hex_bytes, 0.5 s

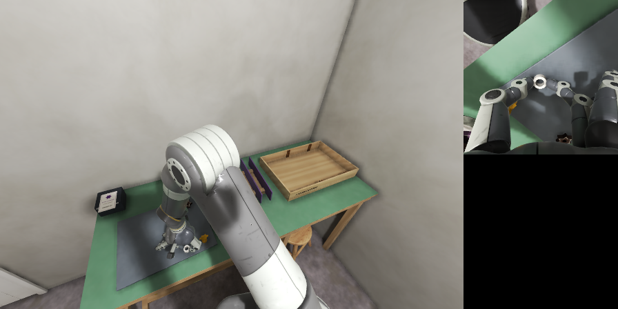R -203 823 363, 1 100 0, -98 1 21, 23, tips 0 -26 175, 30 118 163, 0 20 177, -30 117 164. Base. Camera 854, 0 63 78, 100 0 0

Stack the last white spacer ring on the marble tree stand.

79777A5A3800800800F3F8008187FE80079084C8007E17FF8007C1831800800800
